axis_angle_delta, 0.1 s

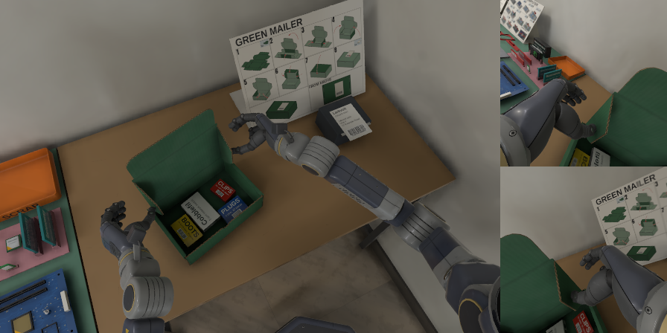R 673 -118 176, 47 70 -54, 83 -56 0, 56, tips 15 9 124, 24 80 126, 6 80 125, -10 40 66, -21 39 60. L 639 174 177, 62 -57 -54, -68 -73 0, 55, tips 15 -10 124, 21 -80 125, 4 -80 125, -12 -81 122, -28 -83 109. Base. Camera 268 109 883, 39 -26 -88, -56 -83 -1

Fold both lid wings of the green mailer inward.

right position: 0.4 1.7 0.1; rotation: 0.00 0.00 1.00 16.0; gripper: 5.6; thumb: 0.1 0.0 0.0; index: 0.0 0.0 0.0; middle: 0.0 -0.1 0.0; ring: 0.0 0.0 0.1; little: 0.0 0.1 0.0
left position: 0.7 -1.7 0.0; rotation: -0.02 -0.02 -1.00 16.0; gripper: 5.7; thumb: 0.1 0.2 0.0; index: 0.0 0.0 0.0; middle: 0.0 0.0 0.0; ring: 0.0 0.0 0.0; little: 0.0 0.0 0.0
base: 0.0 0.0 0.0
